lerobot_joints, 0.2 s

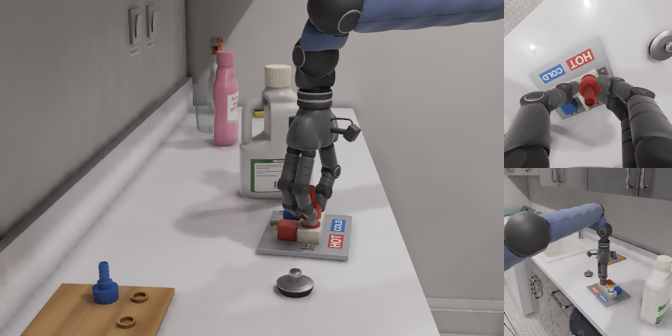R joints 135 42 -124 100 -84 31 71, 749 -332 81, 0 -1 -100, 36 93 -1, 27, tips 0 -25 177, 15 24 178, -15 25 178. Torso joints 494. Base. Camera 506 693 469, 31 -90 -29, -94 -33 0
{"j1.pos": 135.2, "j2.pos": 41.5, "j3.pos": -123.7, "j4.pos": 100.2, "j5.pos": -84.2, "j6.pos": 31.2, "j7.pos": 71.1, "grip.pos": 18, "thumb_x.pos": 0.0, "thumb_y.pos": -25.1, "thumb_z.pos": 176.8, "index_x.pos": 15.2, "index_y.pos": 23.7, "index_z.pos": 177.8, "middle_x.pos": -15.2, "middle_y.pos": 24.7, "middle_z.pos": 178.3, "t1.pos": 494.0, "forward.pos": 0.0, "left.pos": 0.0, "turn_left.pos": 0.0}

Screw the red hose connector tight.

{"j1.pos": 135.4, "j2.pos": 41.7, "j3.pos": -123.7, "j4.pos": 100.6, "j5.pos": -83.8, "j6.pos": 31.1, "j7.pos": 96.0, "grip.pos": 8, "thumb_x.pos": 0.0, "thumb_y.pos": -4.5, "thumb_z.pos": 169.3, "index_x.pos": 15.2, "index_y.pos": 11.7, "index_z.pos": 173.8, "middle_x.pos": -15.2, "middle_y.pos": 9.7, "middle_z.pos": 173.3, "t1.pos": 493.3, "forward.pos": 0.0, "left.pos": -0.1, "turn_left.pos": 0.0}
